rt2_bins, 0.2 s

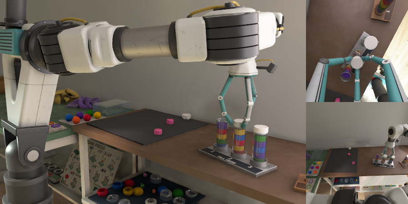R 524 -388 121, 0 0 -100, -100 6 0, 33, tips 0 -23 198, 19 12 199, -20 12 199. Base. Camera -293 -916 388, 64 73 -21, 75 -66 0

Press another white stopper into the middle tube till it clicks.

0 128 128 125 128 128 128 229 128 133 127 123 125 125 133 124 124 128 128 128
